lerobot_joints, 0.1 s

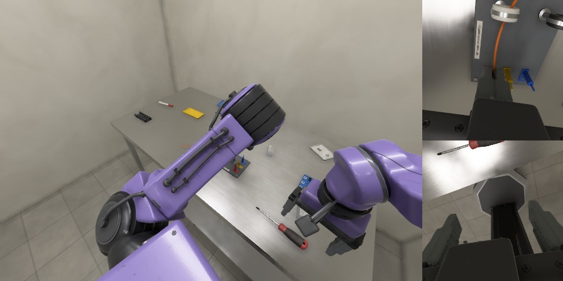R joints 153 7 57 108 129 76 -135, 358 23 268, 0 0 -100, 0 -100 0, 94. L joints 126 -12 -35 101 75 -54 51, 506 386 72, 10 -6 -99, 99 13 10, 4. Torso joints 731. Base. Camera 104 64 654, 48 57 -67, 77 -64 0
{"right_j1.pos": 152.8, "right_j2.pos": 7.0, "right_j3.pos": 56.5, "right_j4.pos": 108.4, "right_j5.pos": 129.4, "right_j6.pos": 75.9, "right_j7.pos": -135.3, "right_grip.pos": 100, "left_j1.pos": 125.9, "left_j2.pos": -12.1, "left_j3.pos": -35.3, "left_j4.pos": 100.5, "left_j5.pos": 75.0, "left_j6.pos": -54.0, "left_j7.pos": 50.7, "left_grip.pos": 4, "t1.pos": 731.3, "forward.pos": 0.0, "left.pos": 0.0, "turn_left.pos": 0.0}

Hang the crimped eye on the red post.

{"right_j1.pos": 152.8, "right_j2.pos": 7.0, "right_j3.pos": 56.6, "right_j4.pos": 108.3, "right_j5.pos": 129.4, "right_j6.pos": 76.1, "right_j7.pos": -135.3, "right_grip.pos": 100, "left_j1.pos": 126.7, "left_j2.pos": -11.0, "left_j3.pos": -33.4, "left_j4.pos": 100.6, "left_j5.pos": 72.4, "left_j6.pos": -52.0, "left_j7.pos": 51.4, "left_grip.pos": 0, "t1.pos": 730.4, "forward.pos": 0.0, "left.pos": 0.0, "turn_left.pos": 0.0}
